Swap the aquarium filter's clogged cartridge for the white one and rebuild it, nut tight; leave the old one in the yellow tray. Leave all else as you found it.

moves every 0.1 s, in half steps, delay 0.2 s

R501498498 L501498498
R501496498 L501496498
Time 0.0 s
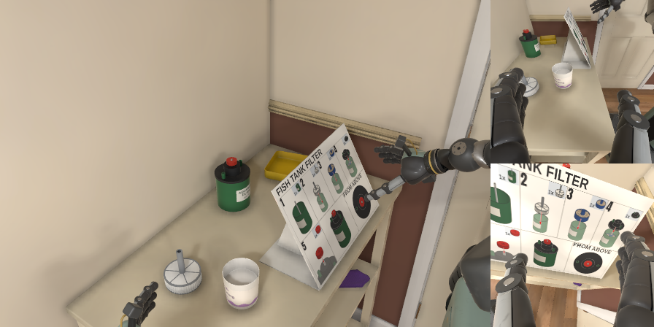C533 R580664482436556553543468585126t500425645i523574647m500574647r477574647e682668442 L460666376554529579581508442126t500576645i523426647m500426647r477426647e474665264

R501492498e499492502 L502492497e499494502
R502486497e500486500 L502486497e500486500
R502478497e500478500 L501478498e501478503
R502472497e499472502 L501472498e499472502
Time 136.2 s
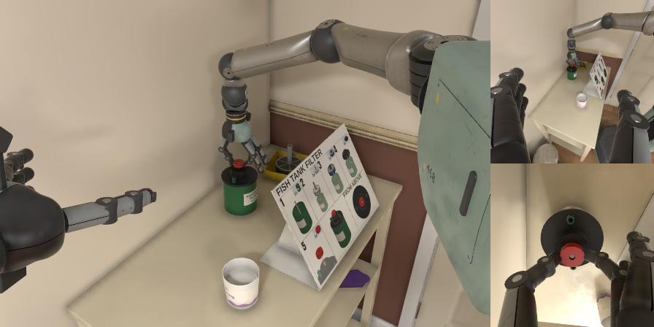C533 R486680530500600500591500458027t500477644i523581644m500521646r477578645e547580499 L447570346520529594597508477126t500576645i523426647m500426647r477426647e503569248

R503500498501612502500
R503502498500612500500
R503500498500610500500
R503500498500610500500
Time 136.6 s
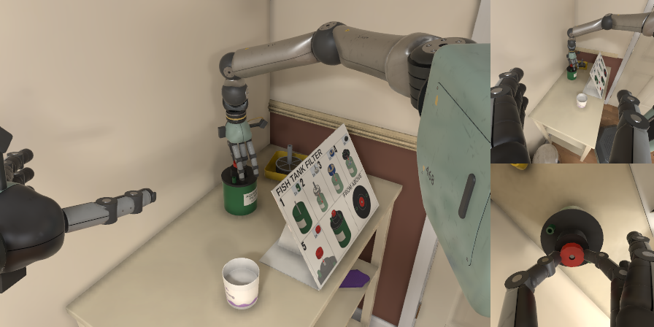C533 R486681530499600500530500405027t500477644i523581644m500521646r477578645e548582500 L447570346520529594597508477126t500576645i523426647m500426647r477426647e503569248

R503500498502612499500
R503500498502610499500
R503502498501608502500
R502500496501610502500
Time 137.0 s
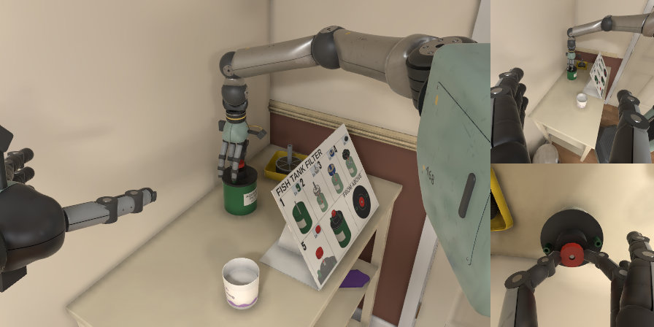C533 R486681531500600500450500414027t500477644i523581644m500521646r477578645e548584499 L447570347520529594597508477126t500576645i523426647m500426647r477426647e503569248

R502500496500610500500e489506495
R502502496500610500500
R502500496500610500500
R502500496500608500500
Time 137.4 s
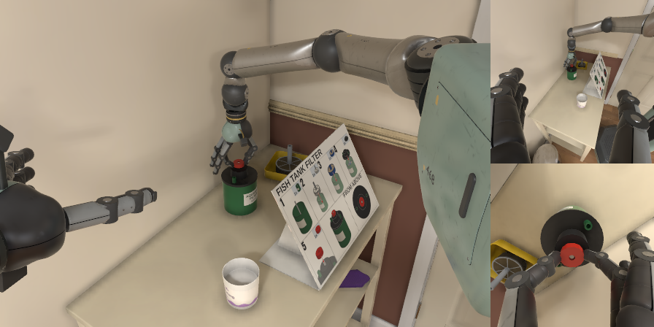C533 R486681531500600500402500478027t500476644i523581644m500521646r477578645e548586499 L447570347520529594597508477126t500576645i523426647m500426647r477426647e503569248

R502502496500610500500
R502500496502610499500
R502500496502610499500
R502502496501602502500
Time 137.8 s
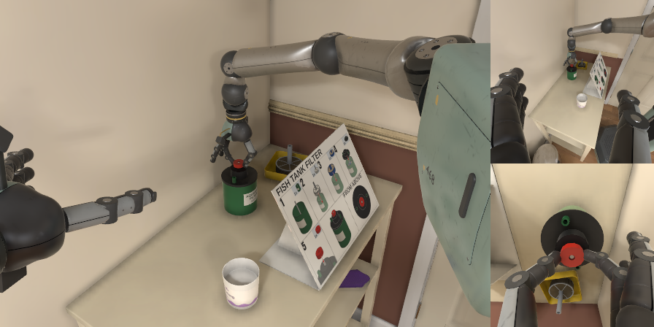C533 R487681531500600500413500549027t500476644i523581644m500521646r477578645e549587499 L447570347520529594597508477126t500576645i523426647m500426647r477426647e503569248

R501500497501564502500
R501500497500522500500
hold
hold
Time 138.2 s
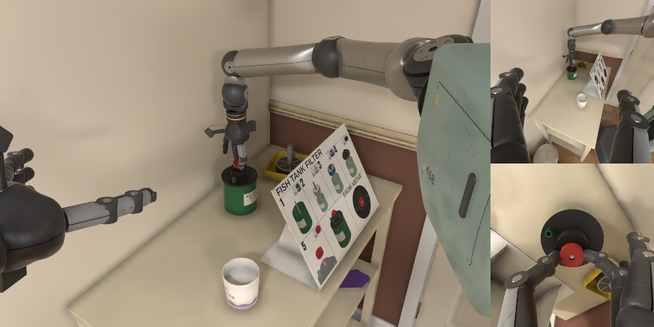C533 R487681531500600500470500596027t500477644i523581644m500521646r477578645e549589498 L447570346520529594597508477126t500576645i523426647m500426647r477426647e503569248

R499498496t500515495i500499500m500476491
R499494496t500505499i500499500m500491498
Rt500499500i500501500m500500501
R499494496500492500500i500501500m500501500
R499494496500454500500t500499500
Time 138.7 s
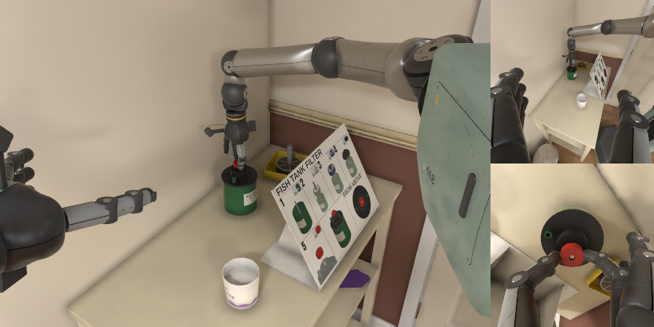C533 R487681531501600500475500597027t500476644i523580644m500521646r477578645e549589498 L447570347520529594597508477126t500576645i523426647m500426647r477426647e503569248

R501496497500412500500m500500499
R503496498500392500500t500497499m500502499e493486500
R504496499498392501500t500494500i500507496m500506500r500508496
R504496499498392501500t500493500i500512493m500506500r500514492
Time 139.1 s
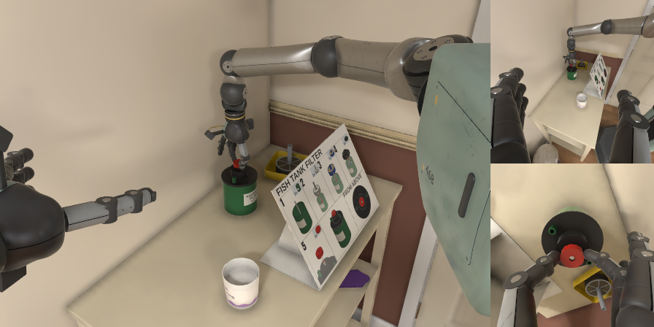C533 R486680530500600500444500583031t500474645i523581644m500523646r477578645e548589498 L447570347520529594597508477126t500576645i523426647m500426647r477426647e503569248

R503498498500392500500t500494500i500512492r500514492
R502498496500390500500t500498500i500510493r500513491
R502498496499392498500i500506496r500512491
R503498498499390498500i500506495r500510492
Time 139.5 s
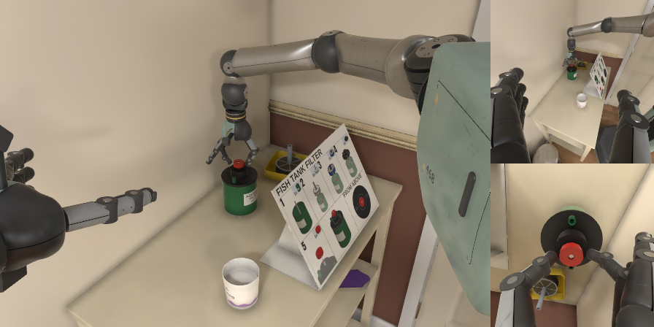C533 R486680531500600500401500515042t500468645i523591638m500529646r477589639e549586499 L447570347520529594597508477126t500576645i523426647m500426647r477426647e504569247

R502496496500390500500
R502496496500390500500i500507494
R503498498500390500500i500506495
R503498498500392500500i500505496r500501499
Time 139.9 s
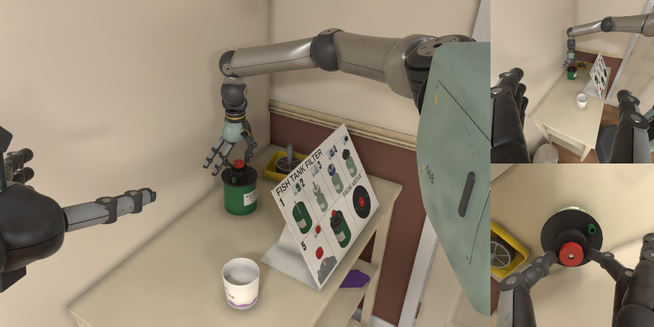C533 R486680530500600500421500438044t500468645i523596635m500529646r477601631e548585499 L447570347520529594597508477126t500576645i523426647m500426647r477426647e503569248

R503498498500392500500e490488500
R502496499500392500500
R503496498500392500500
R503498498499392498500
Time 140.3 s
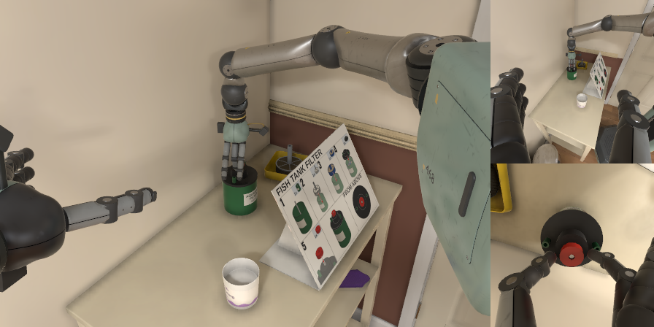C533 R486680530500600500482500402044t500468645i523602629m500529646r477602629e548583499 L447570347520529594597508477126t500576645i523426647m500426647r477426647e503569248

R503496498499392498500
R502496496498392501500
R502498496498390501500
R503498498500390500500
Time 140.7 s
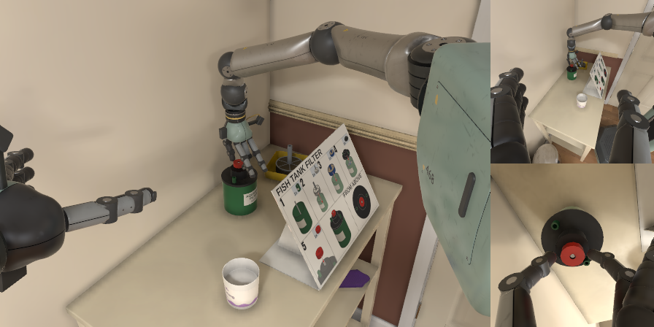C533 R486680531501600500567500426044t500468645i523603629m500529646r477602629e547581499 L447570347520529594597508477126t500576645i523426647m500426647r477426647e503569248

R501496497500392500500
R502498496500392500500
R502498496500392500500e486484497
R503498498500392500500
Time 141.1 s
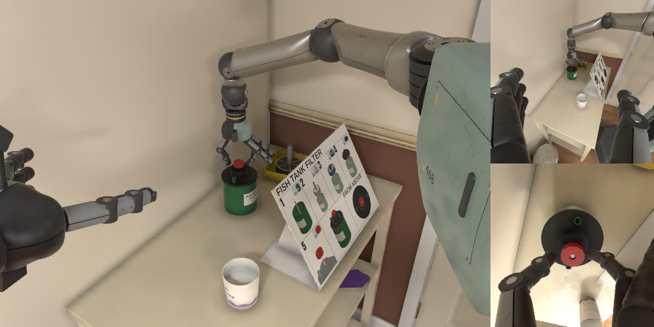C533 R486680531500600500600500500044t500468645i523603629m500529646r477603629e547579499 L447570347520529594597508477126t500576645i523426647m500426647r477426647e503569248

R502498499498400501500
R503500498500438500500
R503498498500478500500
R503496498500496500500
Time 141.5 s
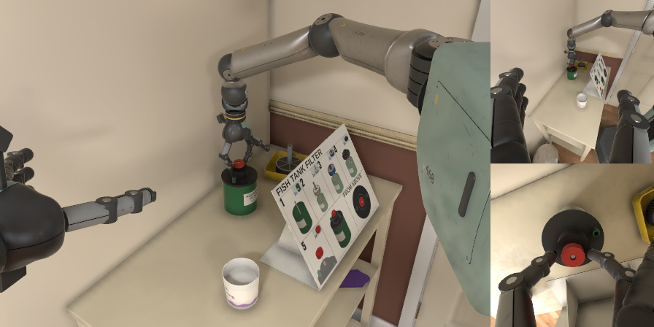C533 R486680530500600500570500571044t500468645i523603629m500529646r477603629e546576499 L447570347520529594597508477126t500576645i523426647m500426647r477426647e503569248

hold
Rt500501500m500499500
Rt500505500m500496500
hold
Rm500496500
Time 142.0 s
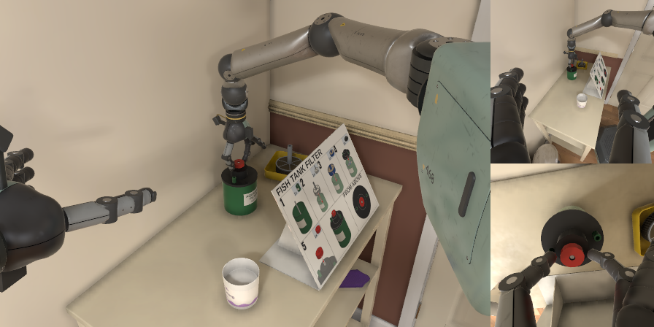C533 R486680531500600500563500578043t500468645i523603629m500529646r477603629e546576499 L447570347520529594597508477126t500576645i523426647m500426647r477426647e503569248

Rt500505500m500496500
Rm500496500
Rt500504500m500496500
Rt500504500m500501500
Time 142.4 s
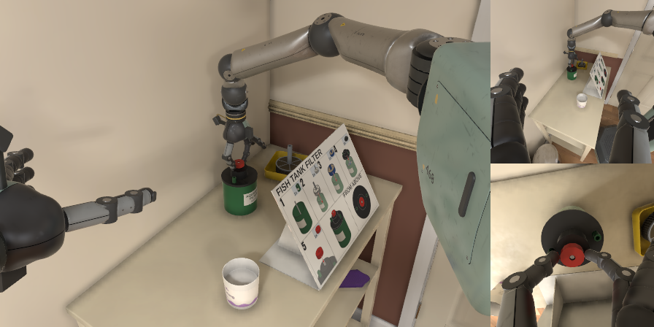C533 R486680531500600500563500578034t500473645i523603629m500525646r477603629e546576499 L447570347520529594597508477126t500576645i523426647m500426647r477426647e503569248

Rt500504499m500494498r500499501
Rt500512496i500497503m500482494r500495504
Rt500519493i500494505m500470488r500494505
Rt500520492i500492506m500469486r500494505
R502496496500508500500t500521492i500493505r500494505
R502498496500546500500t500518493i500494505m500473489r500494505
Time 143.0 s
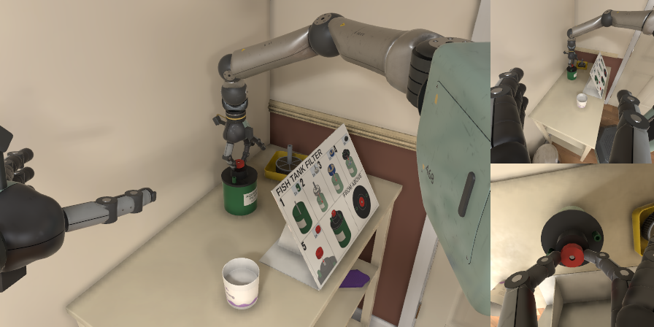C533 R486680531500600500563500578028t500476644i523599632m500522646r477598633e546576499 L447570347520529594597508477126t500576645i523426647m500426647r477426647e503569248

R502498496500586500500t500512496i500493504m500482494r500493505
R502500496501606502500t500509497i500493504m500485495r500493504
R502500496503610501500t500512497i500495503m500481494r500493504
R502500496500608500500t500514496m500477492r500493504
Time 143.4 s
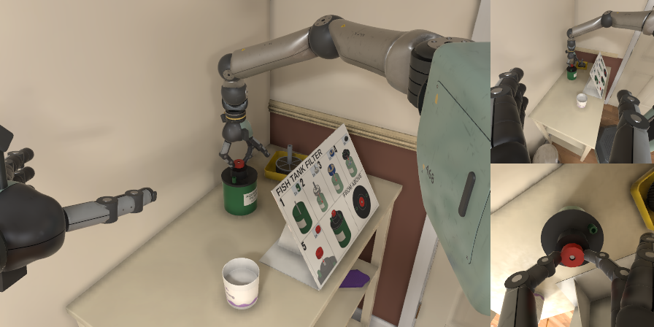C533 R486681531500600500590500544028t500477644i523592638m500522646r477591638e546577499 L447570347520529594597508477126t500576645i523426647m500426647r477426647e503569248

R501502497500610500500t500516494m500475490r500493504
R501500497500610500500t500518493m500472488r500493504
R502500496501608502500t500520492m500469486
R502502496503610501500
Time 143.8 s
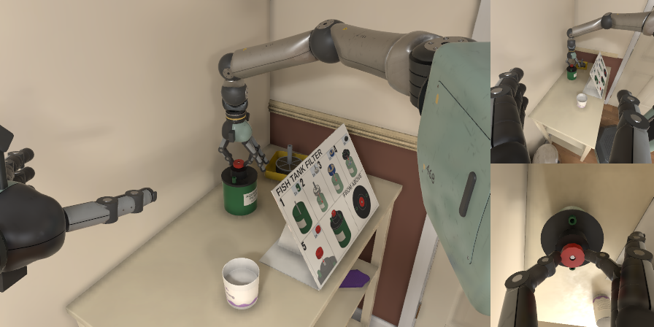C533 R486681531500600500593500463027t500477644i523583643m500522646r477583643e547580499 L447570347520529594597508477126t500576645i523426647m500426647r477426647e503569248

R501500497500610500500
R501500497500610500500
R501500497501608502500
R501500497501608502500e494504499
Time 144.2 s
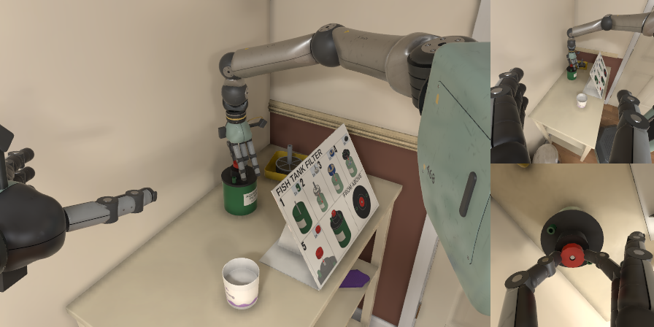C533 R486681531500600500535500406027t500477644i523583643m500522646r477579645e547582499 L447570347520529594597508477126t500576645i523426647m500426647r477426647e503569248

R501500497500610500500
R499500496502610499500
R499500496502610499500
R501500497501610502500
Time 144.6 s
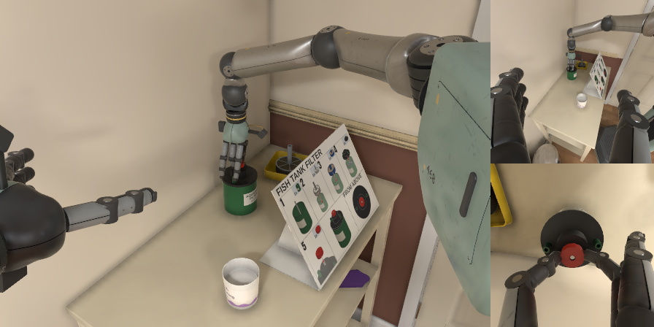C533 R487681531500600500455500411027t500477644i523583643m500522646r477579645e548583499 L447570347520529594597508477126t500576645i523426647m500426647r477426647e503569248

R501500497501608502500
R501500497501610502500
R501500497501610502500
R501500497500610500500
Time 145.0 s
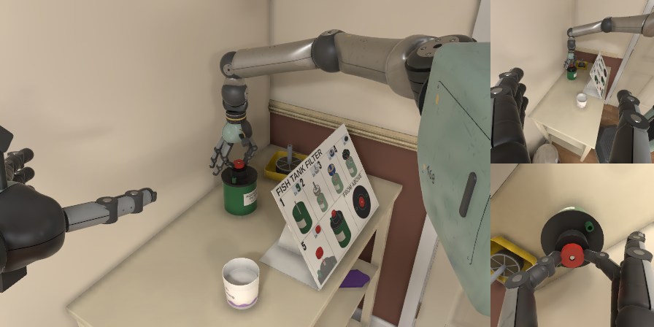C533 R487681530500600500404500473027t500477644i523583643m500522645r477579645e548586499 L447570346520529594597508477126t500576645i523426647m500426647r477426647e503569248

R501500497500610500500
R501500497502612499500
R501500497503610501500e491506497
R501500497501610502500
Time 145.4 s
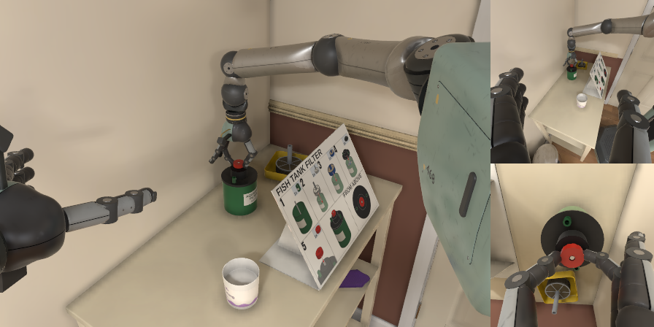C533 R486681530500600500415500553027t500477644i523583643m500522645r477579645e548588498 L447570347520529594597508477126t500576645i523426647m500426647r477426647e503569248

R501500497501602502500
R501500497500564500500
R501500497500524500500
hold
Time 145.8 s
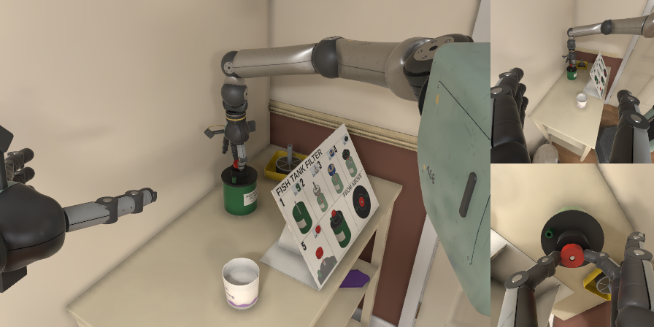C533 R486681530500600500475500597027t500477644i523583643m500522645r477579645e548589498 L447570347520529594597508477126t500576645i523426647m500426647r477426647e503569248

hold
R501496497t500515495i500504497m500477492
R502494496t500505499i500502499m500492498
R502494496t500499500i500501500m500499500
R503494498500492500500m500500499
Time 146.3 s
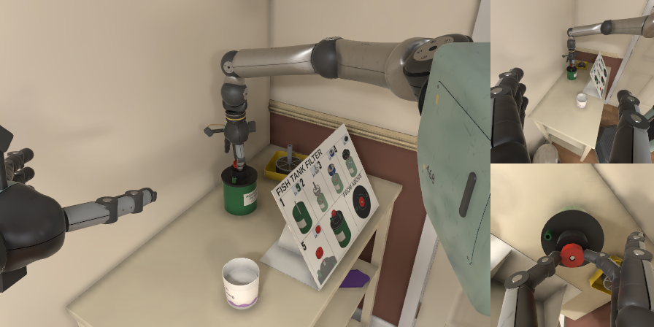C533 R486681530500600500479500598027t500477644i523583644m500522646r477579645e548589498 L447570347520529594597508477126t500576645i523426647m500426647r477426647e503569248

R503494498500454500500t500499500m500500499
R502496496500412500500m500500499
R503496498500392500500t500497500i500503498m500503500r500504498
R503496498500390500500t500494500i500508495m500506501r500510494
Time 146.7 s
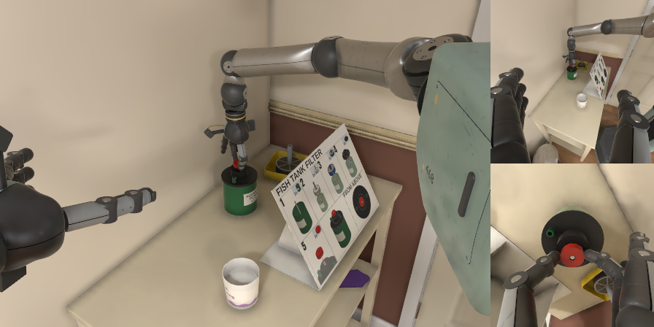C533 R486680530500600500457500590031t500475645i523584643m500524646r477579645e549589498 L447570347520529594597508477126t500576645i523426647m500426647r477426647e503569248

R503498498500390500500t500493500i500513491m500506501r500516490
R503498498499392498500t500495500i500513491m500504501r500516489
R503496498499390498500t500498500i500509493r500513491e491488497
R502496496498390501500i500507494r500509493
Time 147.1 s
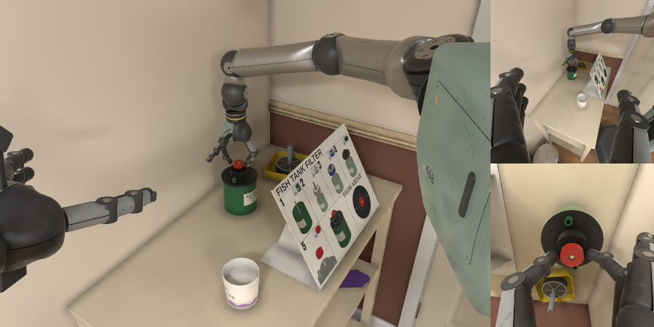C533 R486680530500600500404500529042t500470645i523593637m500529646r477590639e549587499 L447570347520529594597508477126t500576645i523426647m500426647r477426647e504569247

R502496496498390501500
R503498498500390500500i500504497r500502498
R502498499500388500500r500503498
R503498498500390500500
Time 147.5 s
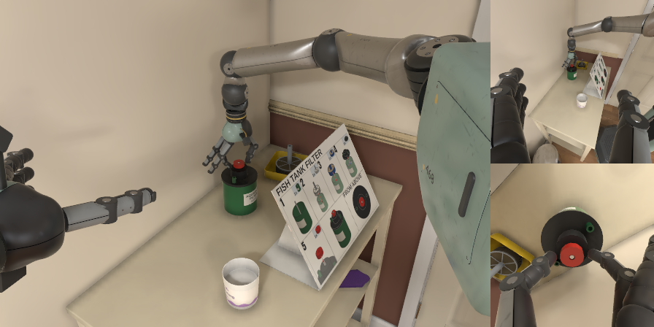C533 R486680530500600500414500450044t500468645i523601631m500530647r477600631e549585499 L447570347520529594597508477126t500576645i523426647m500426647r477426647e503569248

R503498498500390500500
R503496498500390500500i500502498r500501499
R502496496500390500500
R501496497500390500500e486488497
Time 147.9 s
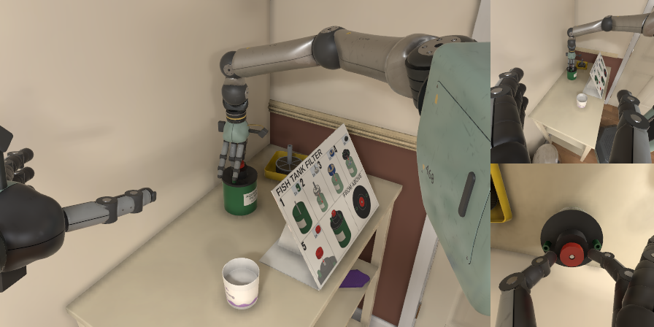C533 R486680531500600500479500402044t500468645i523601631m500530647r477602629e549584499 L447570347520529594597508477126t500576645i523426647m500426647r477426647e503569248

R503498498500390500500
R503496498500392500500
R503498498500392500500
R502498496500392500500
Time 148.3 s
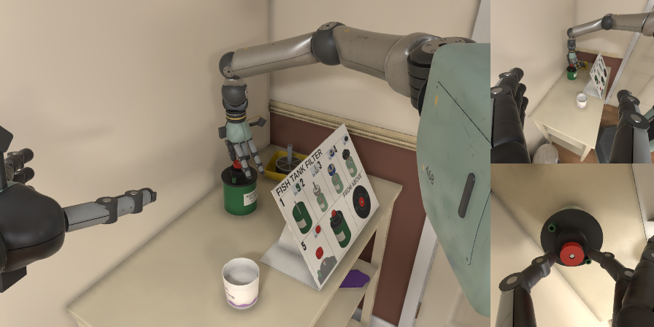C533 R486680530500600500559500419044t500468645i523601631m500530647r477602629e548581499 L447570347520529594597508477126t500576645i523426647m500426647r477426647e503569248

R502498496500392500500
R503498498500388500500
R502496499500390500500
R503498498500392500500
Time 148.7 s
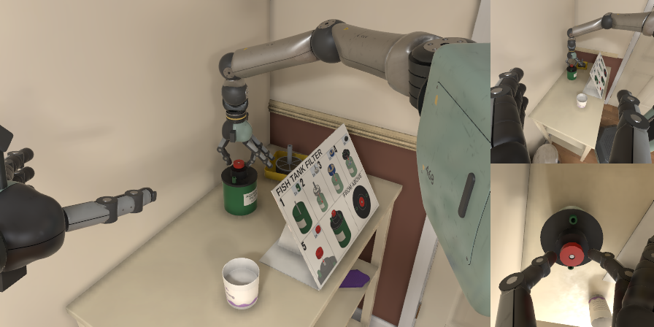C533 R486680530500600500599500488044t500468645i523601631m500530647r477602629e548580500 L447570347520529594597508477126t500576645i523426647m500426647r477426647e503569248

R502498496500392500500e486486497
R503498498500398500500
R501496497500436500500
hold
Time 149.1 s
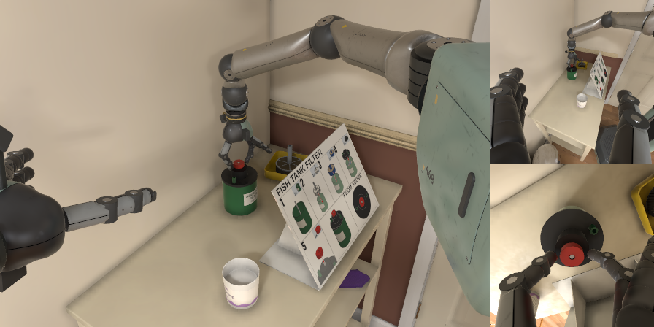C533 R486681530500600500576500565044t500468645i523601631m500530647r477602629e547578499 L447570347520529594597508477126t500576645i523426647m500426647r477426647e503569248

R503498498500496500500
hold
hold
hold
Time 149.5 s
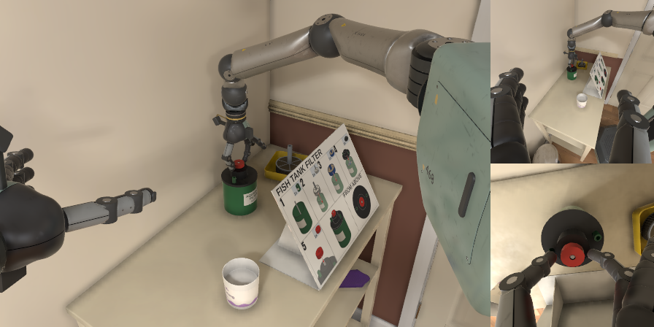C533 R486681530500600500562500578044t500468645i523601631m500530647r477602629e546577499 L447570347520529594597508477126t500576645i523426647m500426647r477426647e503569248

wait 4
Rt500503500i500502498m500496500
Rt500505500m500495500
Rm500495500
Rt500505500i500502498m500495500
Rt500505500m500495500
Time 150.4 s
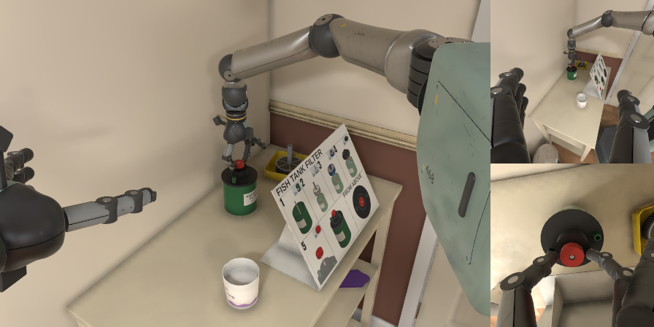C533 R487681530500600500563500578038t500471645i523601631m500526647r477602629e547577499 L447570347520529594597508477126t500576645i523426647m500426647r477426647e503569248

Rt500505500m500495500
Rt500505500m500499500
Rt500507498i500501499m500488496r500498502
Rt500514495i500498501m500477491r500494505
Rt500520492i500495504m500467485
